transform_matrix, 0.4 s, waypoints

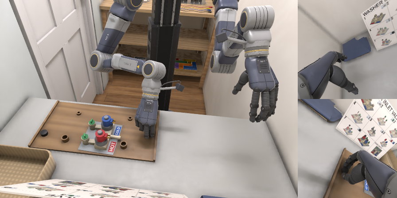R 474 -173 36, 0 0 -100, 94 -34 0, 18, tips 15 28 124, 24 61 126, 6 62 125, -10 40 62, -21 39 56. L 582 81 256, 1 -1 -100, -100 2 -1, 96, tips 15 12 123, 21 -106 124, 4 -106 125, -13 -107 122, -28 -104 102. Base. Camera 965 -286 657, -73 15 -67, 17 99 4
right matrix: 0.340 0.940 -0.001 0.474 0.940 -0.340 0.003 -0.173 0.003 -0.002 -1.000 0.036; gripper: 0.018; thumb: 0.015 0.028 0.124; index: 0.024 0.061 0.126; middle: 0.006 0.062 0.125; ring: -0.010 0.040 0.062; little: -0.021 0.039 0.056
left matrix: -0.023 -1.000 0.014 0.582 -1.000 0.023 -0.015 0.081 0.015 -0.015 -1.000 0.256; gripper: 0.096; thumb: 0.015 0.012 0.123; index: 0.021 -0.106 0.124; middle: 0.004 -0.106 0.125; ring: -0.013 -0.107 0.122; little: -0.028 -0.104 0.102
base: 0.000 0.000 0.000

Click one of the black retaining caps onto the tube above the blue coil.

right matrix: 0.340 0.941 0.000 0.463 0.941 -0.340 0.003 -0.208 0.003 -0.001 -1.000 0.105; gripper: 0.003; thumb: 0.017 0.047 0.119; index: 0.022 0.050 0.122; middle: 0.006 0.055 0.122; ring: -0.010 0.040 0.058; little: -0.021 0.040 0.053
left matrix: -0.023 -1.000 0.015 0.582 -1.000 0.023 -0.015 0.081 0.014 -0.015 -1.000 0.256
